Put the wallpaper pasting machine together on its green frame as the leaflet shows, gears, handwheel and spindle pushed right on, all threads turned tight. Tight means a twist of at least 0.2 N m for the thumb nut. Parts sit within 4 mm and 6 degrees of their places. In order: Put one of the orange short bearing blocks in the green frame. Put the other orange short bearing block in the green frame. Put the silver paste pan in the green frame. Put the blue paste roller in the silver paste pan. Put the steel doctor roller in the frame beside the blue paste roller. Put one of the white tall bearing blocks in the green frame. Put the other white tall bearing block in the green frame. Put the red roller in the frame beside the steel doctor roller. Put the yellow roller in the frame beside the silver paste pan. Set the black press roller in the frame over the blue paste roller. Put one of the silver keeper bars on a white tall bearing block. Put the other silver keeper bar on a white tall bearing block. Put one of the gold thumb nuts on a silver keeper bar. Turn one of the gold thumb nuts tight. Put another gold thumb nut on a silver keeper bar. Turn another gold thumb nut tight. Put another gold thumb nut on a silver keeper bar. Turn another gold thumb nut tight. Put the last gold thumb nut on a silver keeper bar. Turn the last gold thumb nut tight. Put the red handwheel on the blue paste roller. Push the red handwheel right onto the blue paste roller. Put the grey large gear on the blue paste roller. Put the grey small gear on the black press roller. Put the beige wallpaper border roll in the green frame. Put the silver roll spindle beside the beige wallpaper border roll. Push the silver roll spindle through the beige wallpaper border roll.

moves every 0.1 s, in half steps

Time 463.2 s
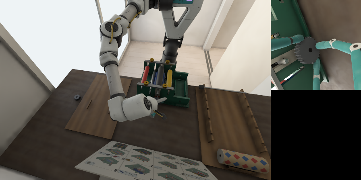C551 R524647340535579551416550479041t500464699i505503693m469520700e472567387

R504496511
R504496511
R505496512
R505498512
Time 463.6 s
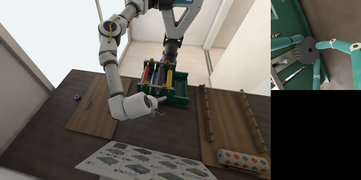C551 R525647342534579551416550479041t500464699i505503693m469520700e470567387

R506498515
R506498515
R504498517
R504498517
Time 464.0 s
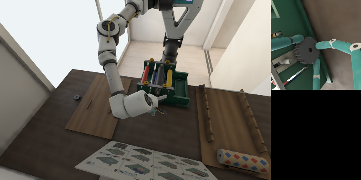C551 R525647344534579551416550479041t500464699i505503693m469520700e468567388

R506498515
R506498515
R506498515
R505496512
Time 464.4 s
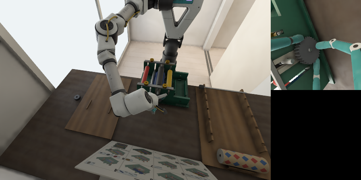C551 R526648346534579551416550479041t500464699i505503693m468520700e467567390

R504496511
hold
hold
hold
Rt500489500m490506500
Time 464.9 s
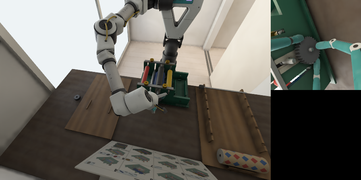C551 R526647347534579551416550479041t500464699i505503693m469521700e466566390

Rt500487501m489506501
Rt500486501m488507501
Rt500491500m491505500
Rt500498500m497500499
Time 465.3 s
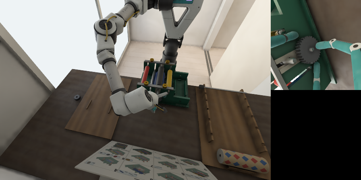C551 R526647348534579551416550479059t500449700i505503693m457527700e466566390

Rt500502499m498498498
Rt500505499m500495499
Rm501494499
Rt500501500m502495500
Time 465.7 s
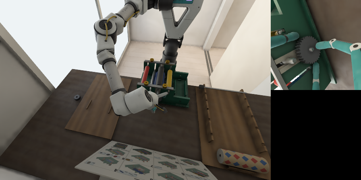C551 R526647348534579551416550479056t500453699i505503693m458524699e466566390

R503498503t500499501m502496501
Rm502500502
Rm502503502
Rm500506502
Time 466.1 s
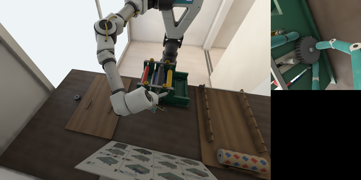C551 R526647348534579551416550479054t500452700i505503693m461523700e466567390

Rm498504500
R501490498t500499500m497500499
R501478496
R501458493
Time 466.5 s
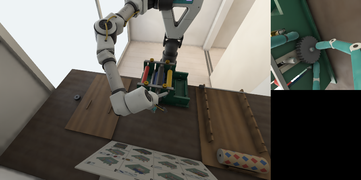C551 R526647347534579551416550479057t500451700i505503693m458525700e466566390

R499442489
R499436489
R499444489e504470495
R501460493
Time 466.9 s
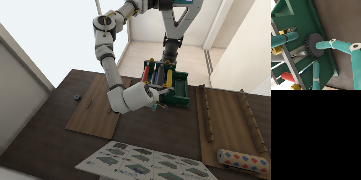C551 R526638345535579551416550479057t500451700i505503693m458525700e466562390

R501476496
hold
hold
hold
hold
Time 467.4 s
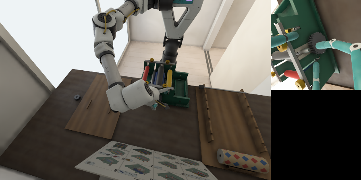C551 R525635345534579551416550479057t500451700i505503693m458525700e466560389

R498476496t500506500i525514507m504497500
R492452491t500511500m509494500
R483416483499502502500t500512500i519511504m510493500
R473394482496504505500t500501499i502501499m502499499
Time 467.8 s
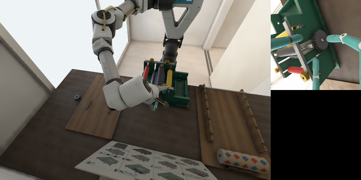C551 R524629343534579551416550479062t500462700i529517700m466520700e466557389

R453386487490510512500t500506498i490494497m508495498
R432396497485516521500t500502500i499499500m502499500
R405420514476526535500t500510499i493496499m511493498
R383444530470536545500t500500501i507504502m500500501e407412589
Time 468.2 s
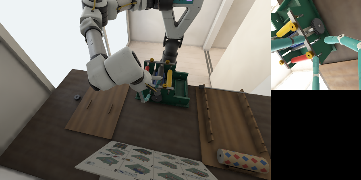C551 R511612341528588539408536484046t500469698i523513698m474515698e459545394

R365468543465544554500
R357482552461548559500i507504501
R353490554459550562500m498501500
R353494554457550563500
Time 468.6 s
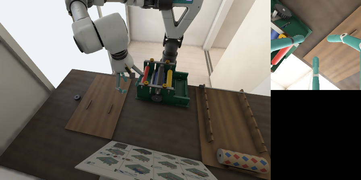C551 R486610347504599514400503506056t500465700i530517700m470517700e442533413

R351496553457550566500e442454613
R351498553457550566500
R353498551459550565500
R353500551459552565500
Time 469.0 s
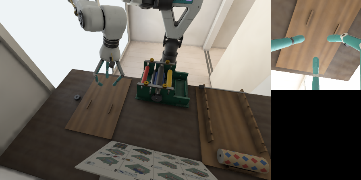C551 R459610354469595494411474536057t500465700i530517700m470517699e434526431

R352502548459552565500
R354506547457552566500e480502546
R356510544459550565500e486508530
R359520541461546562500e490518512
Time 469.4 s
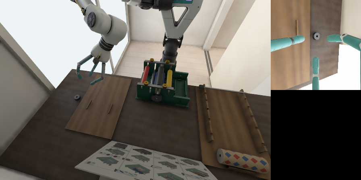C551 R432611361436576487438459567057t500465700i530517700m470517699e430526439

R371540532466540553500e490534499
R386566524475532542500e486564491
R406598515484522528500e490574481
R424624507490512518500e494574476
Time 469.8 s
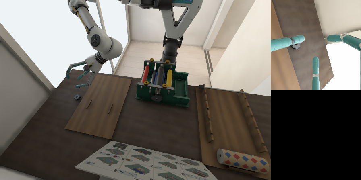C551 R414618365420559490459458581057t500465700i530517700m470517699e428534438

R438636503e500572472
R452632499e497580482
R464610499
R476582501
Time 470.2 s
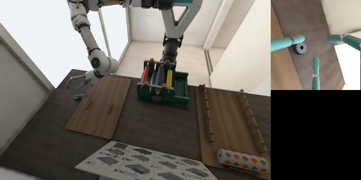C551 R404642364418556491463458583057t500465700i530517700m470517699e428546434

R486548501
hold
hold
hold
hold
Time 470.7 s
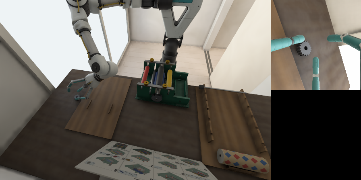C551 R403646364418556490462459583057t500465700i530517700m470517699e429549433

R499512502
R496526502
R492538501
R492538501
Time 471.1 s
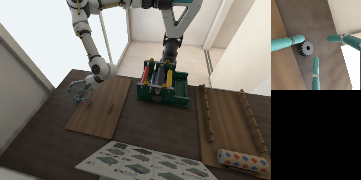C551 R402650364418556490462459583057t500465700i530517700m470517699e429551432

R494524500
R499512502
hold
hold
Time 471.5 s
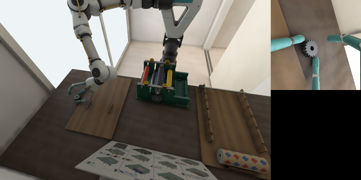C551 R401653364418556490462459583057t500465699i530517700m470517699e429553431

hold
Rt500506500i495497500m505497500
Rt500511500i490495500m510495500
Rt500512500i489494500m510494500
Rt500505499i494496499m506497499
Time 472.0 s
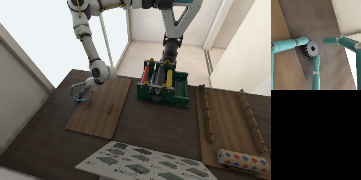C551 R401653364418556490462459583039t500475700i521512700m477514700e429553431

Rt500510496i488493495m514491495
Rt500516494i481489492m522485491
Rt500517494i482490493m521483491
Rt500519495i488493496m519479492
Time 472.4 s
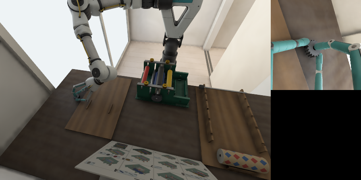C551 R401653364418556490462459583019t500478698i503501692m486517698e429553431

Ri496498499m514476493
Rm514475492
Rm514473492
hold
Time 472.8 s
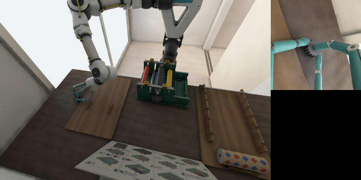C551 R401653364418556490462459583018t500478698i500500692m484516699e429553431

Rt500517495i499500500m513473492
Ri501501501m512474492
R503496500t500515496i502501501m511476493
Ri502501501
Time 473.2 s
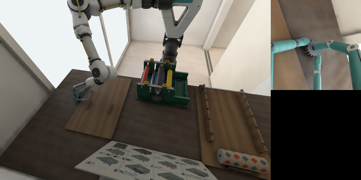C551 R401653364418556490462459583019t500477698i501501692m482515699e429553431

Ri502501501m511477493
hold
R502496501
Rt500517495i498499499m516476492
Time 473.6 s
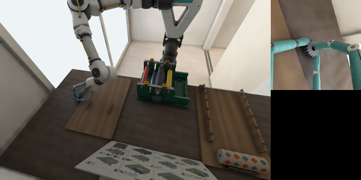C551 R401653364418556490462459583021t500477698i502501693m479514699e429553431

Rt500519495i496498498m518475491
R502492501i496497498
R502474501t500518495i498499499
R506454502t500517496i501501501m516476492
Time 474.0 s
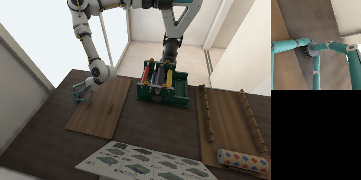C551 R401652364418556490462459583020t500477699i498499691m479514699e429552432

R518438500502496494500t500515496i504502502m515478493
R539434497507492488500t500514496i505502502m514479493
R576440488516480474500t500513497i505503502m513481494
R613450480525470464500t500512497i504502501m512483494e495460519
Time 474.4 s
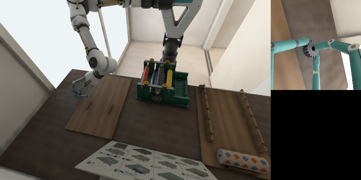C551 R408643363424563488453458578023t500477699i504502694m479513699e428547436

R640458474531462453500t500513496i501501500m514481493e497464513
R654462470535456449500t500516495i498499499m516480492e503468500
R658462468535456446500t500518495i495497498m518478491e505472491
R660464468536454444500t500518494i494496497m520477490e510480479
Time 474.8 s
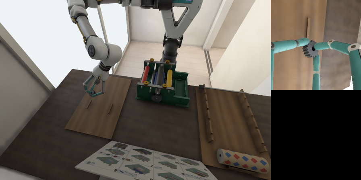C551 R433638358447584487426462556020t500477699i501501693m479513699e428542436

R660464465536456444500t500518495i496497498e513486466
R660466465538454443500t500517495i499500500m519477491e520492454
R660466462536454442500t500516495i502501501m518478491
R660468462536456442500t500515496i503502502m517479492
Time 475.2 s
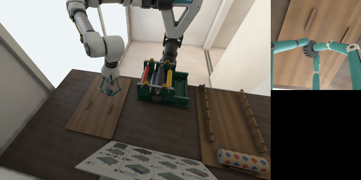C551 R457635354473596495408476531020t500477698i499500692m479514699e431539429

R660470462535456443500t500514497i504502502m515480493
R660470459535456443500
R660472459535456443500t500513497
R661472460535456443500i502501501m514481494e573540394
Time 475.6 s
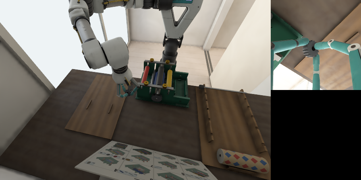C551 R485630348504599513400503505022t500477699i503501694m479513699e439543415

R661476460536456444500t500512497i502502501m513482494e586546395
R660476462535456446500i502502501m512482494e601554389
R650482464532458449500m512483494e608560400
R632490470527464455500i500499500m514482494e607560410
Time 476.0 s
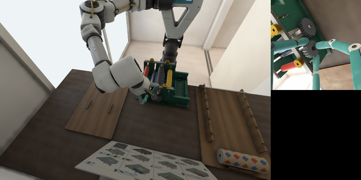C551 R512626343526589536407534484024t500477699i505503695m479513699e455550397

R595510480520474467500t500514496i498499499m515481493
R557530491511486481500
R527544499505494491500
R510548503
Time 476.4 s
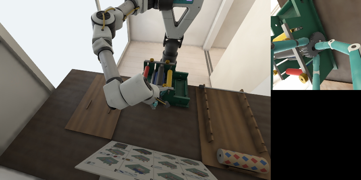C551 R525630341534581548416549478022t500477699i503502694m479513699e465558389

R505536504
hold
hold
hold
hold
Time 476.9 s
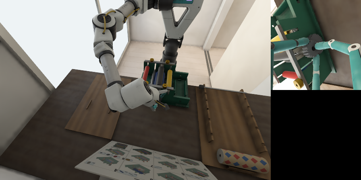C551 R525634342535581548416549478022t500477699i503502694m479513699e466561389

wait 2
R502498504
R502498504500498500500
R502498507500496500500
R502498510
R504498511
